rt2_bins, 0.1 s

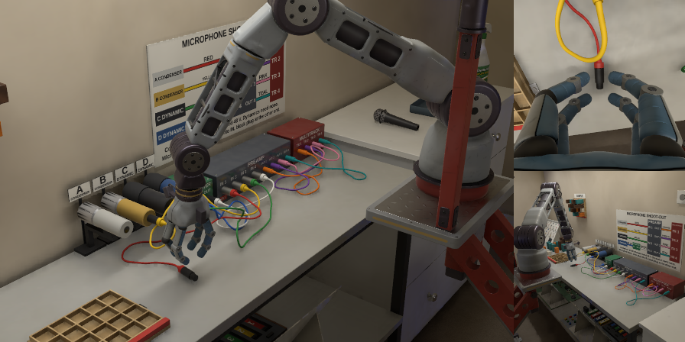R 629 415 71, 9 -2 -100, -17 -99 0, 25, tips 19 -20 146, 18 21 146, -18 21 146, -18 -20 146. Base. Camera -308 1359 866, 56 -72 -41, -79 -62 0

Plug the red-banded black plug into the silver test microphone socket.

0 130 127 120 128 128 128 202 128 128 128 128 128 128 128 127 129 128 128 128 128 128 128
